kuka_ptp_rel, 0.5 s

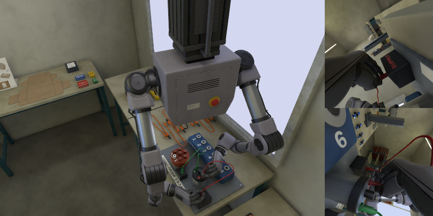R joints -52 5 95 -126 98 -37, -88 -37 953, 4 89 -46, -100 7 5, 1, tips 13 39 123, 21 59 126, 5 52 124, -12 42 57, -28 40 52. L joints -44 2 59 -121 96 -75, -167 8 909, 7 -99 -8, 100 7 -1, 3, tips 8 -38 124, 21 -57 126, 5 -55 125, -12 -42 57, -28 -40 52. Torso joints 757. Base. Camera -693 306 1983, 75 -18 -64, -28 -96 -6

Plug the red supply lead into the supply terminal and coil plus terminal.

R: PTP_REL {A1 -0.52, A2 2.89, A3 0.19, A4 2.88, A5 -0.42, A6 -0.08}
R: GRIP(27.5)
R: SET_thumb({thumb_x -2.1, thumb_y -31.8, thumb_z 7.7})
R: SET_index({index_x 2.1, index_y 16.6, index_z 4.1})
R: SET_middle({middle_x 0.0, middle_y 16.9, middle_z 3.6})
R: SET_ring({ring_x 0.2, ring_y -1.6, ring_z 6.1})
R: SET_little({little_x 0.4, little_y -1.3, little_z 3.9})
L: PTP_REL {A1 -0.74, A2 2.03, A3 1.01, A4 1.74, A5 0.97, A6 -0.22}
L: GRIP(24.3)
L: SET_thumb({thumb_x -1.0, thumb_y 28.5, thumb_z 7.6})
L: SET_index({index_x 2.0, index_y -17.6, index_z 4.1})
L: SET_middle({middle_x 0.0, middle_y -18.1, middle_z 5.1})
L: SET_ring({ring_x 0.1, ring_y 2.0, ring_z 6.4})
L: SET_little({little_x 0.5, little_y 1.1, little_z 5.1})
SET_torso({t1 1.0})
